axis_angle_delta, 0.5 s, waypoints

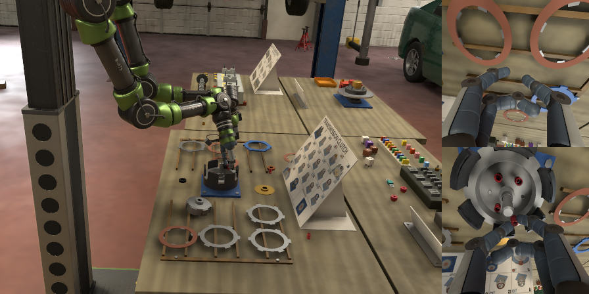R 515 57 915, 16 14 -98, -27 96 9, 0, tips 0 -12 145, 12 10 146, -12 -21 97. L 549 315 892, 18 -9 -98, 0 100 -9, 0, tips 0 19 146, 12 -17 147, -12 22 97. Base. Camera 419 -1490 1650, 3 92 -40, 100 -1 5

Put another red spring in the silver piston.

right position: 0.0 0.1 -2.3; thumb: 0.0 0.6 -0.2; index: 0.0 -0.9 -0.4; middle: 0.0 0.0 0.0
left position: 0.0 0.0 0.0; gripper: 0.0; thumb: 0.0 0.0 0.0; index: 0.0 0.0 0.0; middle: 0.0 -0.1 -0.1
